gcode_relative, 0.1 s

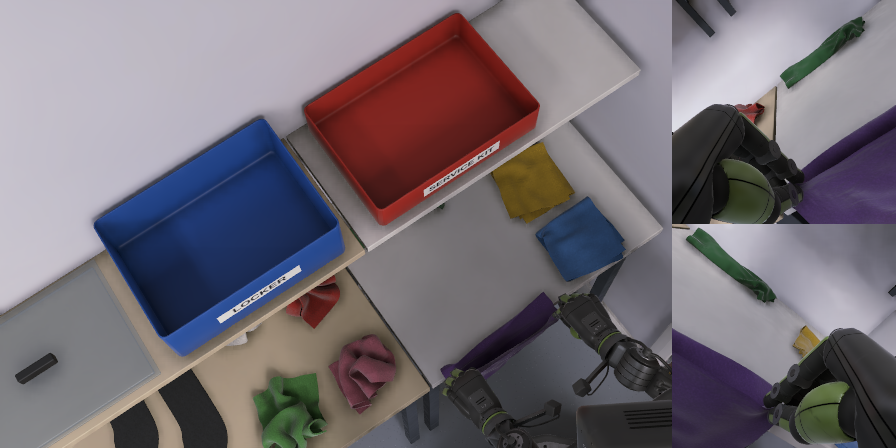R 349 -209 40, 44 -2 -90, 90 -2 44, 0, tips 13 41 125, 23 50 126, 3 51 126, -12 47 122, -28 48 109. L 351 32 41, 44 0 -90, -90 1 -44, 0, tips 15 -38 125, 23 -49 125, 4 -48 125, -13 -47 122, -28 -49 109. Base. Camera 52 321 1932, 36 -13 -92, -55 -83 -10

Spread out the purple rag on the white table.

G4 P0
